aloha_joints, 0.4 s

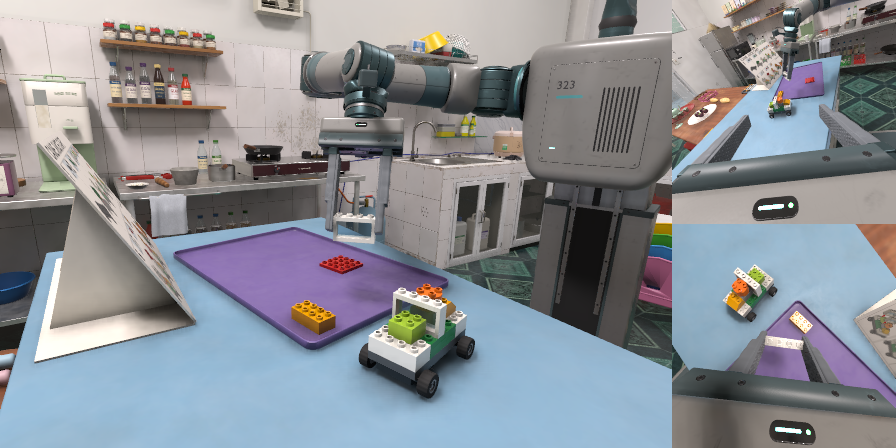R joints 96 46 -97 110 -101 66 35, 660 -178 979, 35 22 -91, 54 -84 0, 63. L joints 30 55 -1 106 -62 79 -54, 562 304 1109, 25 -90 -35, -97 -20 -17, 128. Torso joints 689. Base. Camera 1102 204 1135, -70 -67 -26, -69 72 1
[0.528, 0.963, -0.022, 1.849, -1.078, 1.378, -0.935, 1.00, 1.681, 0.801, -1.690, 1.928, -1.759, 1.147, 0.614, 0.49, 0.689, 0.000, 0.000, 0.000]

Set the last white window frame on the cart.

[0.528, 0.963, -0.021, 1.849, -1.077, 1.378, -0.934, 1.00, 1.684, 0.490, -1.694, 1.695, -1.855, 1.242, 1.019, 0.40, 0.688, 0.000, 0.000, 0.000]
